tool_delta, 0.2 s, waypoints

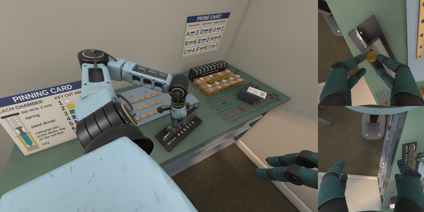R 220 212 0, 0 100 0, -51 0 86, 112, tips 19 -66 131, 19 66 131, -19 66 131, -19 -66 131. L 91 476 334, 9 100 1, -14 0 99, 23, tips 19 20 131, 19 -19 131, -19 -19 131, -19 20 131. Base. Head 59 47. Camera 618, 0 73 68, 100 0 0

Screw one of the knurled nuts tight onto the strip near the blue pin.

R500500500 L500500500500500500498t500501500i500504500m500504500r500496500 B500500500
